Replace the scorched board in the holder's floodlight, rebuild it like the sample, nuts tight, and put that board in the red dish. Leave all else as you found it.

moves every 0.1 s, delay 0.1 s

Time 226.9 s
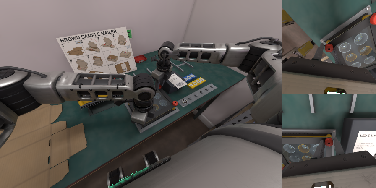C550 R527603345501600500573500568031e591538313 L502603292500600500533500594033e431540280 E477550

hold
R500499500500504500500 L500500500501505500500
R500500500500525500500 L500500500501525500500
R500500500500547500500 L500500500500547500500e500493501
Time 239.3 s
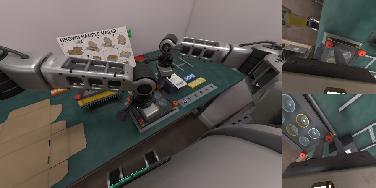C550 R528595345500600500484500599036e592541312 L502594291500600500446500584043e432527281 E477550

R538486481500468500500e533486474 L482474487
R540489480500464500500 L480475486500500500507
R540490480500462500500 L479477486
R540491480500461499503 L480477486499500501508
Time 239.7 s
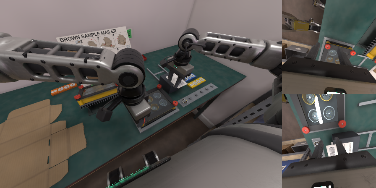C550 R545589337499600501440499580039e605535302 L494583286501600501446500584058e423520278 E477550

R539491481499463499500 L480476486
R536491482499466500500 L481477486500500500504
R528493486500473500500 L484482488
R518496491500482499500 L488486491
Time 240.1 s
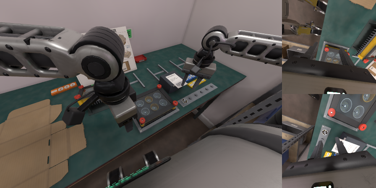C550 R559586330499600500410499544042e617531286 L486574280500600501446500584070e414514273 E477550

R509498496499491499500 L493493496
L498498499
R500500500500500500500 L500500500
hold
R500501500 L500501500
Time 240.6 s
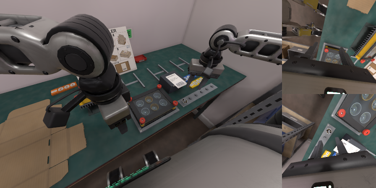C550 R564585327500600500404500528042e619529281 L483570278500600500446500584070e411513270 E477550

R500505500e500504500 L500505500e501502500
R500512500e500512500 L500512500e501510500
R500519501e500518500 L500519500e500518500
R500525501e500520500 L500525500e500523501
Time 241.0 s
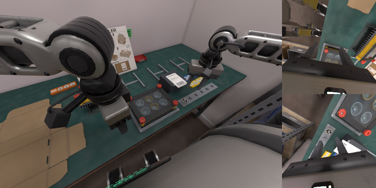C550 R564585327500600500404500528042e619529281 L483571278500600500446500584070e411513270 E477550

R500523500e500520500 L500523500e500522501
R500519500e500519499 L500520500e500519500
R500519500e500519499 L500519500e500519500
R500520500e500519499 L500519500e500519500
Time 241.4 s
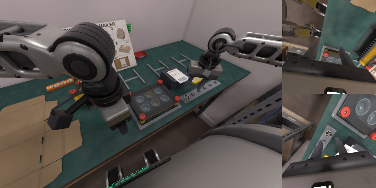C550 R564586328500600500404500528042e619530281 L483572278500600500446500584070e411513271 E477550

R500519500e500519500 L500518500e500519500
R500518500e500519500 L500518500e500518500
R500515500e500518499 L500515500e500517499
Re500514499 L500508500e500511499
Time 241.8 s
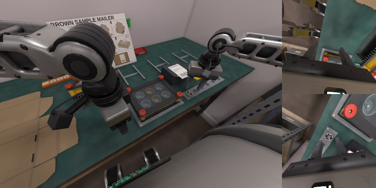C550 R564587328500600500404500528042e619530281 L483572278500600500446500584070e411513271 E477550

R500502499
hold
hold
hold
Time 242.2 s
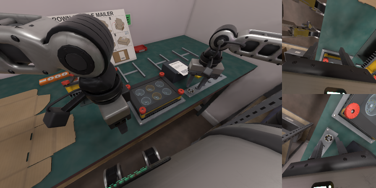C550 R564585328500600500404500528042e619529281 L483570278500600500446500584070e411512270 E477550

R500504500
R500507501
R500512501
R500515501
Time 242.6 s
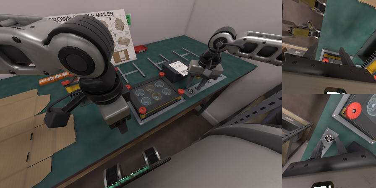C550 R564586328500600500404500528042e619530281 L483571278500600500446500584070e411512270 E477550

R501513500
R500509500
R500505500
hold
